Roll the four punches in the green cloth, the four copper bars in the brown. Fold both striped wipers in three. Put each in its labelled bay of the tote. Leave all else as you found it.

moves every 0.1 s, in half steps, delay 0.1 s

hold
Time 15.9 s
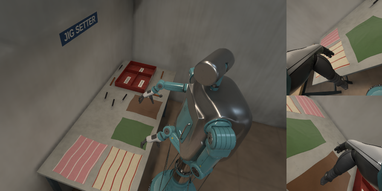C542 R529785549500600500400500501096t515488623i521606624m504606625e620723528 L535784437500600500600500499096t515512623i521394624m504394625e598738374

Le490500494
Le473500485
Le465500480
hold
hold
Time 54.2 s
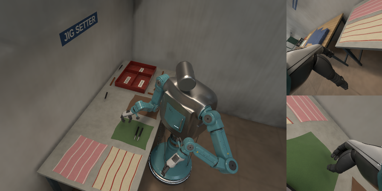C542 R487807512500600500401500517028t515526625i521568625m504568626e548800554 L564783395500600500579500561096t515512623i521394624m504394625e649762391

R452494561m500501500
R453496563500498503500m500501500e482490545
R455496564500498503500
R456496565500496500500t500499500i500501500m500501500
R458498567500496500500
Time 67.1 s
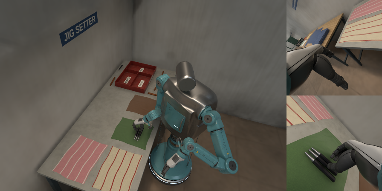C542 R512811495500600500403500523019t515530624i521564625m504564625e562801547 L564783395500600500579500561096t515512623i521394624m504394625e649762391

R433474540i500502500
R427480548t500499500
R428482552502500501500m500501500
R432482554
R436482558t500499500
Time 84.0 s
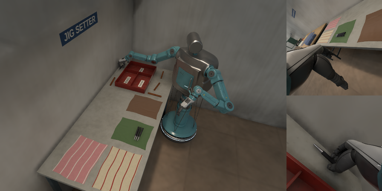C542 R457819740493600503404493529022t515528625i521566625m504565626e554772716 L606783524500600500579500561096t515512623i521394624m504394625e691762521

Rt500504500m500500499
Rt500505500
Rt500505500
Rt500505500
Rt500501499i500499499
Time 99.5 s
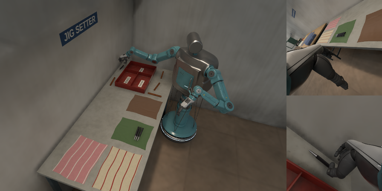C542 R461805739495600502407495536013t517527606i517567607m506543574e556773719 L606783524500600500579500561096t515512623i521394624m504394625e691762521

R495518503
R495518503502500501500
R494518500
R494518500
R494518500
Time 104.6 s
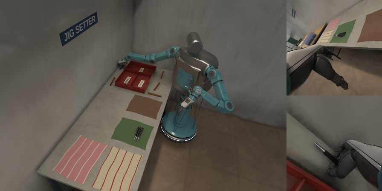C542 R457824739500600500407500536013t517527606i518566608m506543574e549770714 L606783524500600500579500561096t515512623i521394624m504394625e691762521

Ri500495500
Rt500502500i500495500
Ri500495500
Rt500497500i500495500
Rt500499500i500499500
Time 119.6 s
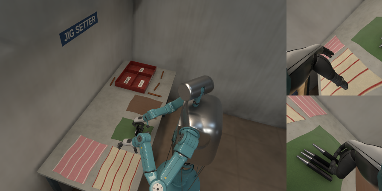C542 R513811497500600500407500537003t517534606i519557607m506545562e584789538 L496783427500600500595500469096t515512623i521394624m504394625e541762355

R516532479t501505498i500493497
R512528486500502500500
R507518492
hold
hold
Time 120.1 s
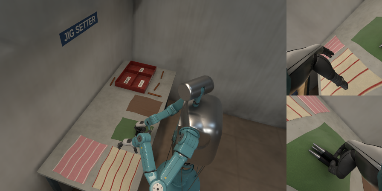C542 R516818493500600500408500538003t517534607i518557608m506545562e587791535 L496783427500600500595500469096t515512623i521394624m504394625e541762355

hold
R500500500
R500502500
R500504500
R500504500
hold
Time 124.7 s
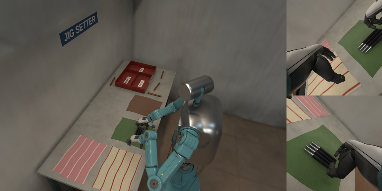C542 R521810497500600500405500532015t517526606i517569608m506543574e588790541 L509796445500600500592500462068t516494625i521411625m504413625e541776368

R523494523501492498500t500498500i500501500 L526520541500504500500t500492500i500505500m500510500
R524494524501492498500 L524518542500504500500t500496500i500505500m500505500
R523496523500494500500 L519514535t500496500i500505500m500505500
R515498516500496500500 L514510523501502498500t500497500i500505500m500504500
R509500508500496500500 L508506512t499496500i500504500
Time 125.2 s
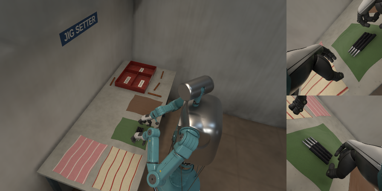C542 R527808502500600500403500525018t517524606i517570608m506543574e594790548 L515801455500600500591500459051t516487624i521421625m504421625e542782378

Lt500496500
Lt500494499i500504499m500502499
L500500500t501485498i500510499m500506499
R500500500 Lt500499500i500501500m500501500
Li500497501m500498501
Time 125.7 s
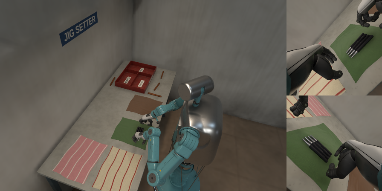C542 R528808503500600500403500524018t517524606i517570608m506543574e595790549 L516801456500600500591500458036t516478624i521428625m504427625e542783379

Rt500498504i499504506m500500504 Lt499507501
Rt501489513i500515514m499501520
Rt502476517i501527516m498529544
Rt498469512i503529509m498555545
Rt498476504i505518502m499552527
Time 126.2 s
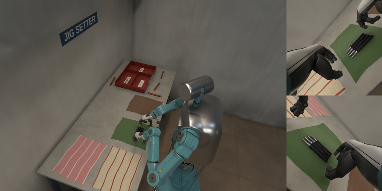C542 R528808504500600500403500524040t518512619i516587623m505547599e595790549 L516801456500600500591500458042t515481624i521425626m504425626e542783379

Rt498488500i504507499m500536507
Rt499496499m500517500
Rm500508499
Rt499504501i500497501m500498499 Lt500499500m500501500
R502500501t499509501i500492501m500490499 L500502503
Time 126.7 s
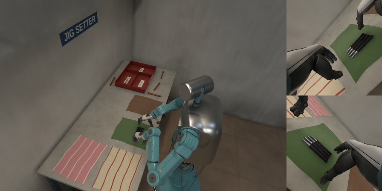C542 R528808504500600500403500524096t516489623i521605624m504606626e595790549 L516801456500600500591500458042t515481624i521425626m504425626e542783379

R502502501t500512501i500488501m500488500 L502504504
R504504501t500512500i500489500m500488500 L506506508500502500500
R506504502498498499500t500511499i500490499m500488500 L508508512
R507504504t500511500i500490500m500488500 L508512512
R507504504500498500500t500513500i500489500m500488500 L508512512499502502500
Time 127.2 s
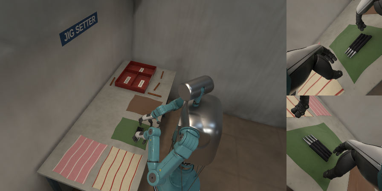C542 R529808504500600500403500523070t515505624i521590626m504589625e596790550 L517803458500600500591500458040t515481624i521425626m504426626e543784380

R507506504500498500500t500511500i500488500m500489500 L506512511
R507508504500498500500t500503500i500498500m500500499 L506512511
R507508504500498500500i500499500m500499500 L506514511
R507508501500498500500t500502500i500497500m500498500 L506514511
R507508501500498500500m500497500 L506514508
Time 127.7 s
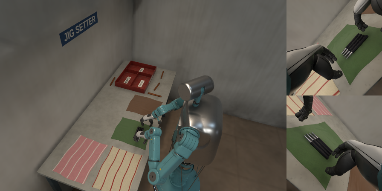C542 R531810505500600500402500521048t515516624i521579626m504579625e599790552 L519806461500600500590500457040t515481624i521425626m504426626e544785382

R507508501500498500500t500501500i500498500m500499500 L506514508500502500500
R507508501500498500500t500502500i500498500m500499500 L506516508
R507510501500498500500t500507499i500495499m500498500 L506516508
R507510501500498500500t500502500i500498500m500500501 L505516507
R507510501500498500500i500501500m500499500 L505516507
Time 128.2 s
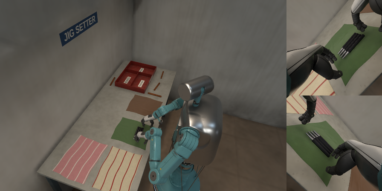C542 R533812505500600500402500520039t515520624i521573625m504575625e601790553 L520810463500600499590500456040t515481624i521425626m504426626e545787383

R507510501500498500500 L505516504
R507512501 L505516504
R507512501t500499500 L505518504e503500497
R507512501500498500500 L505518504
R506514500 L503518503
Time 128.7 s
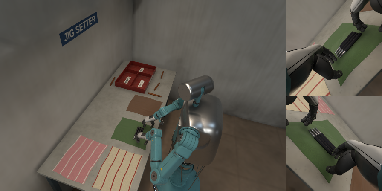C542 R535815505500600500402500518039t515520624i521574625m504574625e604791554 L521814464500600500590500456040t515481624i521425626m504426626e547788383

R504514501 L503516503
R504510501 L503512503
R503506500 L502508501
hold
hold
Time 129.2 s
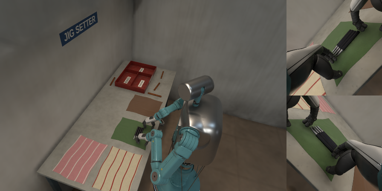C542 R536818505500600500402500517040t515519624i521574625m504574625e606791555 L522818465500600499590500456040t515481624i521425626m504426626e548788383

hold
R502504501 L500504500
R500508500 L500508500
R500512500 L500512500
R500512500 L498512499
R500510500 L498512499
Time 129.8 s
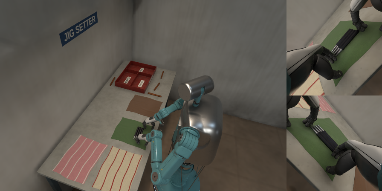C542 R536819505500600500402500517040t515519624i521574625m504574625e607791555 L522819465500600500590500456040t515481624i521425626m504426626e549789383

R500510500 L500512500
L500510500
R500508500
R502506501 L498508499
L500506497i501500500
R500504500 Lm499499500
Ri500501500
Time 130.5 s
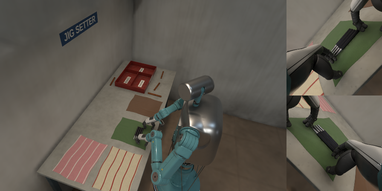C542 R536820505500600500402500517040t515519624i521574625m504574625e607791555 L522820465499600500590500456040t515481624i521426625m504426625e549789383

L500506500
Lm500499500
hold
Rt501502500i500498500m500498500 Lt500497500i500502500m500502500
R499504502t501510499i500494500 L498506499t501491499i499506499m500503500
R496506502t502521495i500487497m500494498 L497506500t501480495i499513497m501506498
R495506503t503533489i499479494m500489497 L494506500t503469490i499520494m501511497
R496504502t503530488i499479493m500488497 Lt503470488i499520493m501512496
R497502503t502519492i500485495m500490498 L496502502t502480492i500515495m500510498
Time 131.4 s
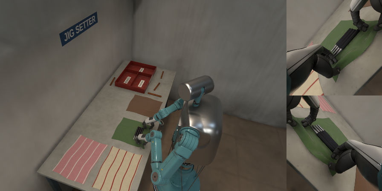C542 R535820505500600500402500517010t517539620i521562623m504567623e607791555 L521820465500600500590500456012t516462620i521439622m504432623e549789383

R496502502t501507498i500491498 L496502502t501488495i500511497
R495504503t498479508i501508504m500506504 L493504502t501490497i500511498m500503501
R494504500t498481508i500507504m500505504 L494508500t501491498i499510498
R496506502 L494508500t501493498i499509498
R495510503t500496502i500504502m500501502 L494508500t500494499i500508498m500501501
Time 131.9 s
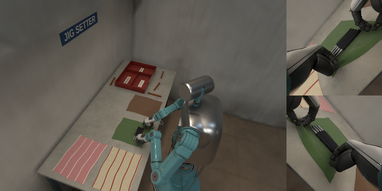C542 R534820506500600500402500517008t515537622i521558624m504562624e606791555 L520820466499600500590501456000t516456620i521443623m505443622e549788383

R495510503t500501500i500501500m500501500 L494508500t500496499i500506498
R495508503t501510498i500496499m500498500 L494508500t501494498i500507498m500501500
R495508503t502519493i500490496m500495498 L494506500t502487495i499510497m500504499
R495506503t504527487i499484493m500492497 L494506500t502483493i499512495m500505498
R496504502t503525487i499484493m500492497 L494508500t503475488i499517492m500507498
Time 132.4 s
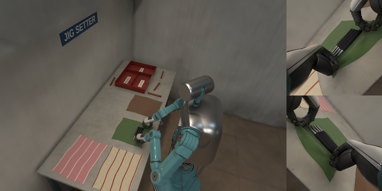C542 R533820506500600500402500517000t516544621i521555623m504559623e606791555 L519820466499600500590501456000t516458621i521445623m505444623e548788384

R496504502 L494508500t504474486i499519491m500506497
R495506503i500483492m500495498 L494506500t504473486i500520491m500506497
R495506503t505522488i499482492m501494498 Lm500506497
L497508500m500506498
Lt505473485i500522490m500507497
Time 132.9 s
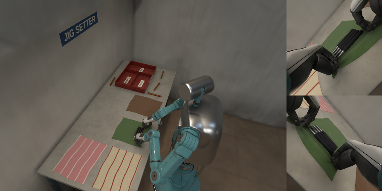C542 R532820506500600500401500517000t512549620i518554623m504553622e605791554 L518820467499600500590501456000t515457621i520445624m504447622e547788384

R500506500t505520488i496485493m500493497 Lt505472485
Ri496489494 L500508497
R499506502
R499500502t501491506i499505504m500500503 L499500502500500500500m501507497
Ri501505504 Li499522489
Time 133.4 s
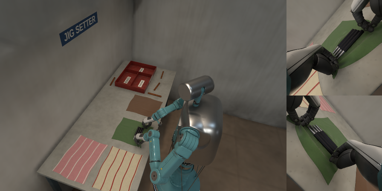C542 R532821507500600500402500517000t513553618i521547621m504554622e605791554 L518820466499600500590501456000t515457622i520445624m503448622e547788384

Ri501503503m500499502 Lt505471484
Rt503496503i500499501m500496501 L500502500
R500506500i500498500
Rt503497502i500497499m501495500
Rm501494500
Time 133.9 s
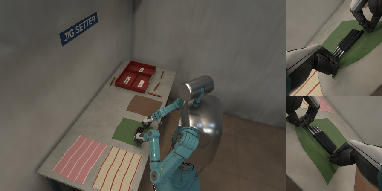C542 R532820507500600500402500517000t512550623i521549625m503553626e605791554 L517820467499600500590501456000t516457622i521445624m504449623e547788384

Rt504506497i498492497m501495497
Rt505519489i497484492m501491494
Rt507530482i496477487m501487492
Rt507528484i497479488m501487493
R503506500t506524487i497483491m500488494
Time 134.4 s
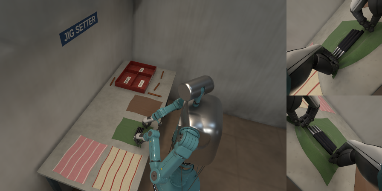C542 R532820507500600500402500517000t513551622i521545624m506552625e605791554 L517820467499600500590501456000t516457622i521445624m504449623e547788384

R501504498t506526485i497482490m499487494
R502502501500500500500t505520489i497486493m501490495
R502498501t504506498i499496498m501495498
R502494501t503488502i501509501m501504499
R500492500t502490503i500507502m500500499
